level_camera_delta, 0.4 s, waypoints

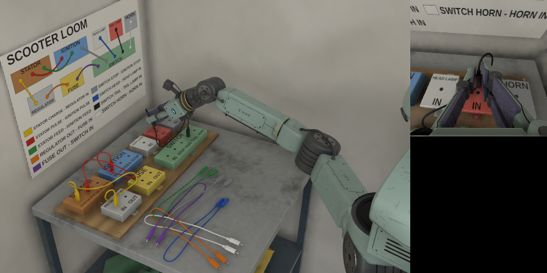R -174 805 1318, -75 57 33, 40 0 92, 10. Base. Camera 892, -1 56 83, 100 1 0

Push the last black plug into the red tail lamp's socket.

R498500497500472500490 B500500500
